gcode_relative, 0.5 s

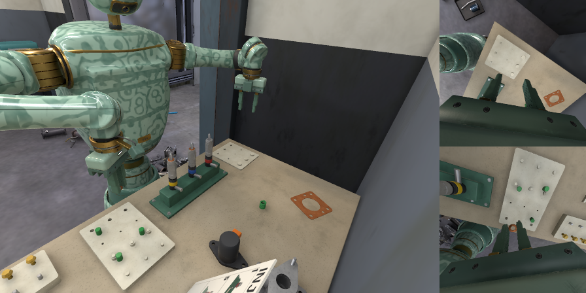R 383 -228 144, 0 0 -100, 48 -88 0, 17. L 428 306 232, 0 0 -100, 95 31 0, 45. Base. Camera 843 -406 543, -52 68 -52, 77 63 6

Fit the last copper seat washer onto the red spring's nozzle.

T1 G91 G1 X10.8 Y96.9 Z56.8 A-0.1 B-0.1 C-1.3 S13.1
